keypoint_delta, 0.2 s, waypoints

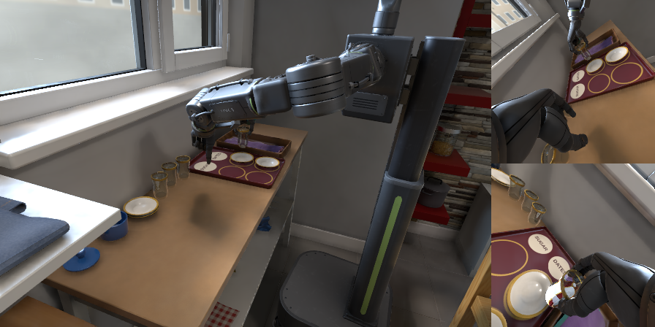R 11 397 1131, 1 100 0, -99 1 10, 38, tips 13 14 104, 20 64 105, 5 65 105, -8 35 47, -18 35 42. L -92 363 801, 0 100 0, 18 0 -98, 21, tips 13 -16 105, 13 -63 106, 5 -37 63, -8 -34 55, -18 -33 50. Base. Camera 514, 2 43 90, 100 -5 0

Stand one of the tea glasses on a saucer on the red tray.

R500510472485501502514501498t501510498i499495500m500495499r500499501l500500500 L500500500501500496499500505t500500500i500500500m500500499l500500500 B500500500
